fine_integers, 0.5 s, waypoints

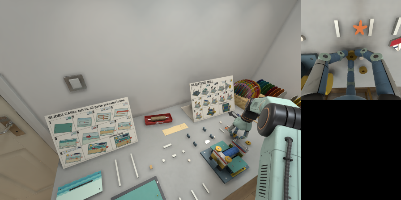R 471 -404 27, 0 0 -100, -25 -97 0, 21, tips 0 -17 146, 17 10 146, -16 9 146. Base. Camera 62 201 668, 79 -8 -60, -10 -100 0
47123,-40376,2700,-31154,4007,-64,2056,0,-1703,14581,1695,970,14644,-1588,906,14574,0,0,0

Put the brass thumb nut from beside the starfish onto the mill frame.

46372,-39647,14858,-31433,-90,-18,607,0,-333,13888,-177,-121,13579,206,-5,13572,2,17,3
